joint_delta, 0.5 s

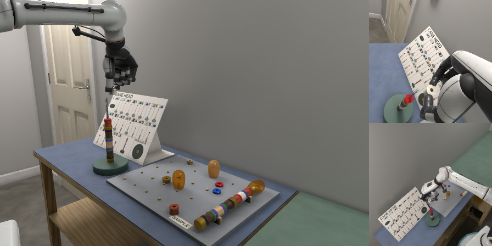R joints -17 3 82 4 82 -62, 543 268 304, -9 6 -99, 60 80 -1, 11, tips 25 43 154, 25 87 156, 9 64 89, -15 60 80, -31 59 73. Torso joints 328. Base. Camera 220 -689 429, 54 80 -24, 83 -56 0

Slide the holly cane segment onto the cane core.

R473482524488491532489t500505498i501495498m500500500r500500500l501500500 B500500500
